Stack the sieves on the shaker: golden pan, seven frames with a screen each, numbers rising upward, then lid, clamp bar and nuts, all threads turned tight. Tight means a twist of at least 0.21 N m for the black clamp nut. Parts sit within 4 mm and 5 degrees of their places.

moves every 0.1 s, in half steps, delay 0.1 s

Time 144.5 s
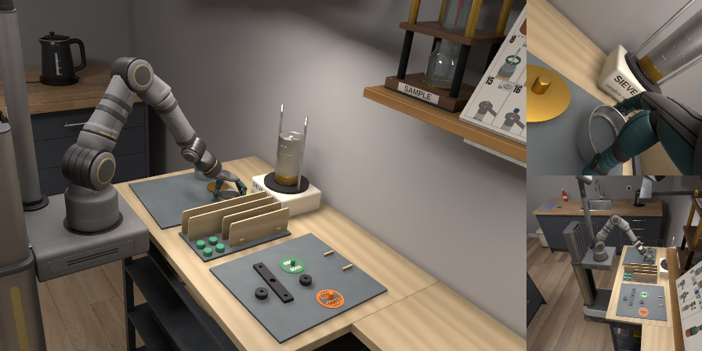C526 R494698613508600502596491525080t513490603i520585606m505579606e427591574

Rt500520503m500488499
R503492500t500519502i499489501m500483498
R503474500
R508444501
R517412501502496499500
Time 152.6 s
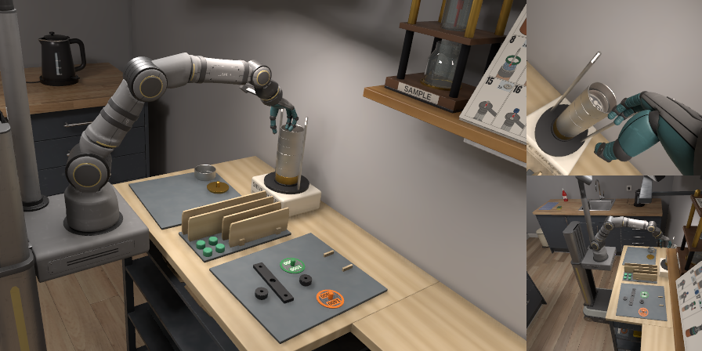C526 R529633604504600505582494557037t513515605i520564605m505565605e441584545

R518578388500504500500t501507499i500496499m500498499
R522580390499504498500t500499500i500499500m500499500
R523580391499506498500t500507499i500496499m500495499
R522582393t499499500i500501500m500499500e520512449
R522582393502506499500e524516445
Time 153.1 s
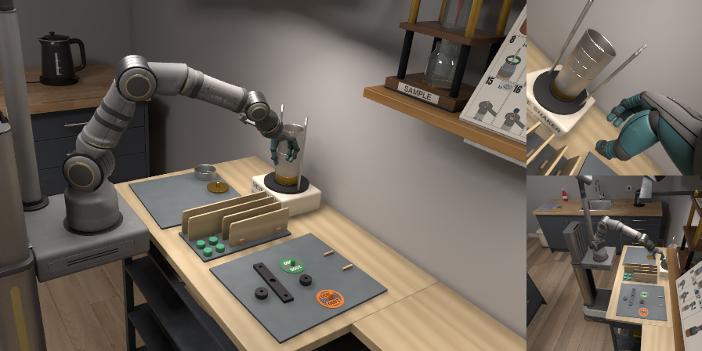C526 R532649581505600505583493555031t513518604i520561605m505562605e439582536

R522580393m500501501e528522440
R523580391500504497500e529526439
R525580393500504497500
R525580393500506497500
R523582394
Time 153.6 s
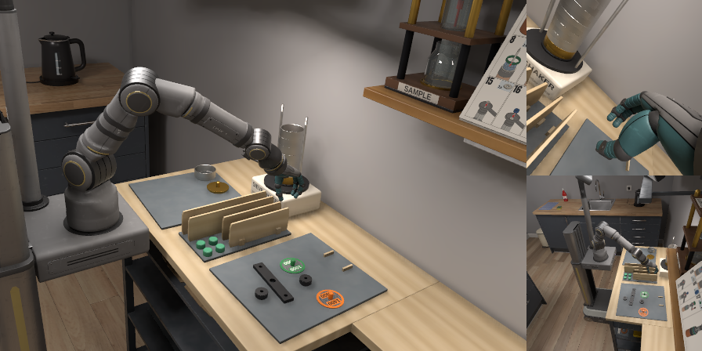C526 R537666559507600505585492552032t512517604i520562605m505562605e445587524

R522582395500506497500
R521584401
R520584409500506497500
R514574433
R508560459
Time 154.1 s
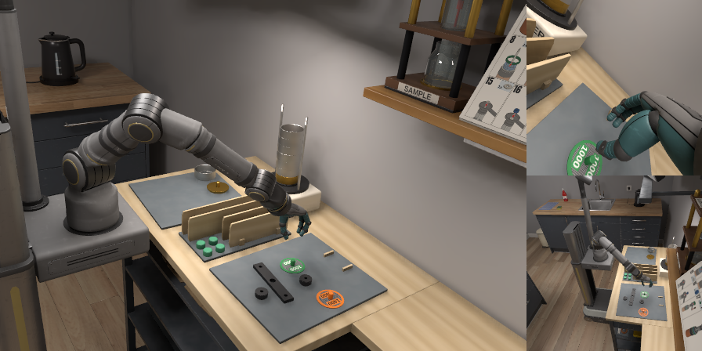C526 R541683537509600505587490549032t512517604i520562605m505562605e451598509

R503536482
hold
hold
hold
hold
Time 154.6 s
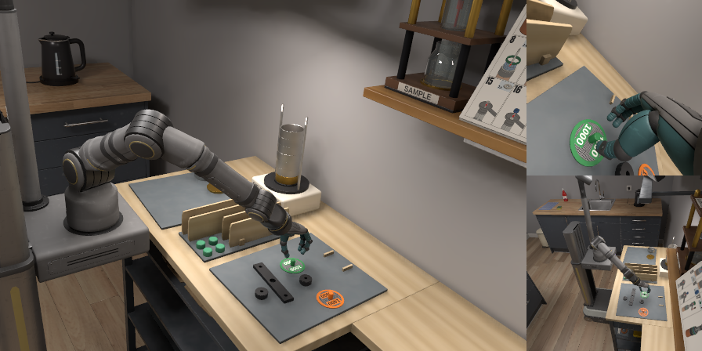C526 R542691532509599505587490548032t512517604i520562605m505562605e453603504

hold
R501500502
hold
R500500503
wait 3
R500506500t500502500i500499500m500497500
R500514500t500505500i500496500m500495500
R500526500m500495499
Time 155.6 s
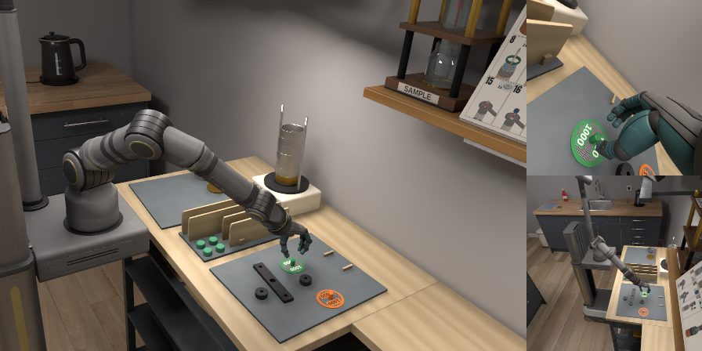C526 R542692532509599505587490548030t512518604i520561605m505560605e453603504

R500534500t500504500i500496500m500495499
R500536500t500503500i500496500m500495500
R500530500t500503500i500496500
R500518500t500503500i500496500m500496500
Rt500503500i500496500m500495500
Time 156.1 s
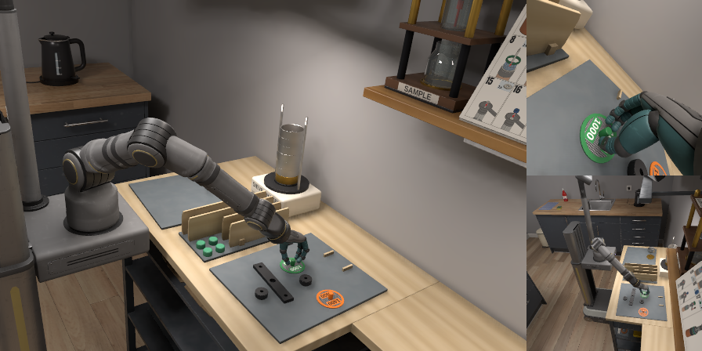C526 R542698532509599505587490548017t513524604i520555605m505553605e455607503

Rt500503500i500496500m500495500
Rt500504500i500496500m500495500
Rt500504500i500496500m500495500
Rt500504500i500496500m500495500
Rt500499500i500495500m500500499
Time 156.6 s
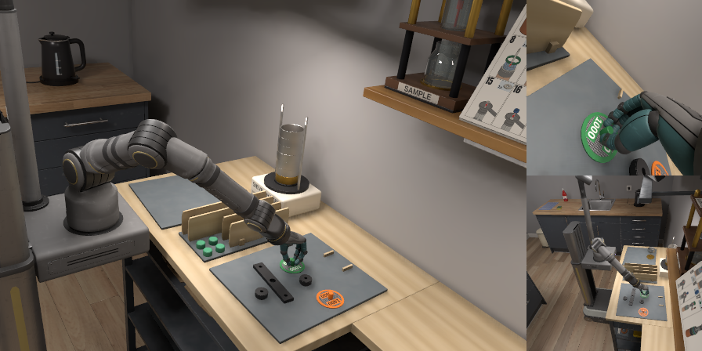C526 R542699532509599505587490548007t513528605i520549605m505546606e455608502

R500498503t500502500i500499500m500498499
R500486503t500507498i499499499m500497498
R499466508t501510497i499498498m500496498
R496440529
R494418555500498500500i499496499m499496499
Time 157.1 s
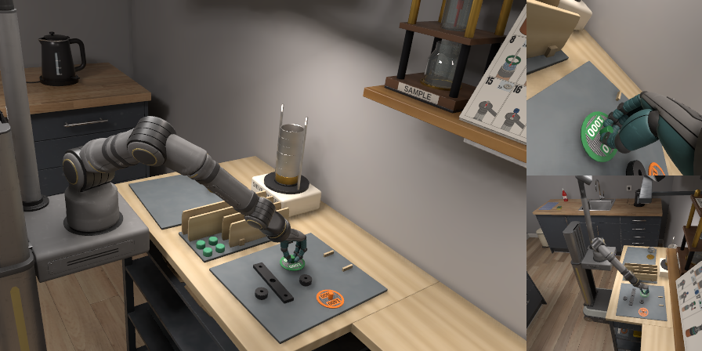C526 R542696533509599505587490548005t513529604i520548605m506545605e454606503

R490406582t500507498
R488402597500496500500
R485402607
R484404608500496500500
R485404609
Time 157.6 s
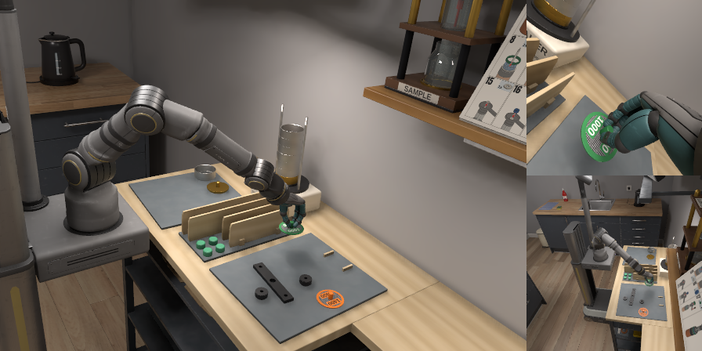C526 R540676550509599505586490549004t513530604i520548605m505544605e450593515

R485404609500496500500
R487404608
R487404608501496502500
R485406609
R485406609500496500500
